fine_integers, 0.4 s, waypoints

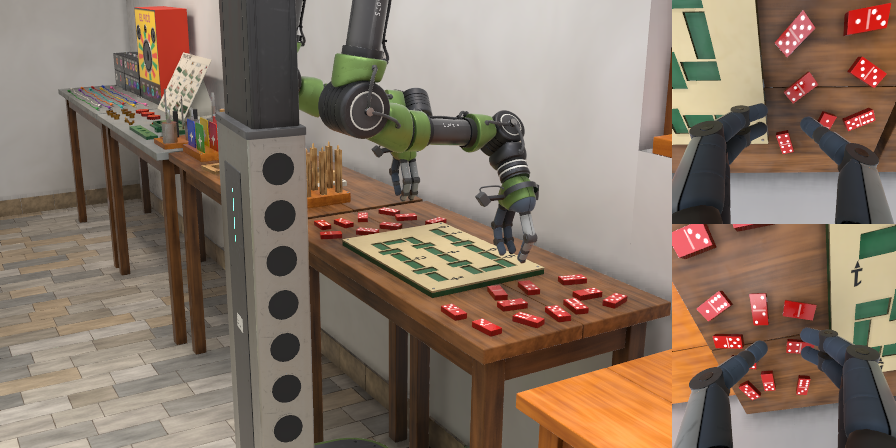R 323 -260 903, 0 0 -100, 0 100 0, 36, tips 0 -27 145, 12 26 146, -12 26 146. L 323 259 901, 0 0 -100, 0 100 0, 36, tips 0 27 145, 12 -26 147, -12 -26 147. Base. Camera -584 -1649 1452, 34 90 -29, 93 -36 -2
32284,-26016,90298,-69,-31404,2,3611,0,-2705,14520,1151,2616,14621,-1151,2616,14621,32305,25942,90140,36,31410,3,3618,0,2712,14531,1152,-2616,14686,-1151,-2616,14687,0,0,0

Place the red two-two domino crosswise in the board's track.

30032,-30024,85230,-1083,-31352,-33,3605,0,-2713,14515,1151,2627,14615,-1151,2628,14615,32409,25907,90128,34,31413,10,3621,0,2757,14588,1152,-2604,14692,-1151,-2604,14693,37,-7,0
